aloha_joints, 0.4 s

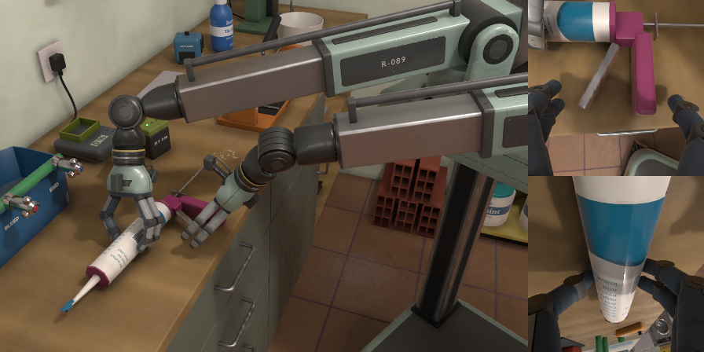R joints 33 80 243 28 -76 -154, 673 -451 30, 32 33 -89, -45 88 16, 46, tips 0 -32 145, 12 32 146, -12 31 146. L joints -45 78 196 18 -47 58, 526 -391 42, 21 -53 -82, -93 -36 -1, 119, tips 0 68 145, 12 -68 146, -12 -68 146. Torso joints 715. Camera 981 255 703, -55 -60 -58, -74 68 1
[-0.792, 1.370, 0.196, 0.314, -0.820, 1.007, 0.95, 0.000, 0.068, 0.145, 0.012, -0.068, 0.146, -0.012, -0.068, 0.146, 0.584, 1.393, 0.243, 0.481, -1.325, -2.696, 0.37, 0.000, -0.032, 0.145, 0.012, 0.032, 0.146, -0.012, 0.031, 0.146, 0.715]

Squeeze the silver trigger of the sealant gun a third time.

[-0.768, 1.443, 0.157, 0.310, -0.896, 1.007, 0.95, 0.000, 0.068, 0.145, 0.012, -0.068, 0.146, -0.012, -0.068, 0.146, 0.616, 1.469, 0.232, 0.475, -1.408, -2.689, 0.67, 0.000, -0.053, 0.145, 0.012, 0.054, 0.146, -0.012, 0.053, 0.146, 0.715]
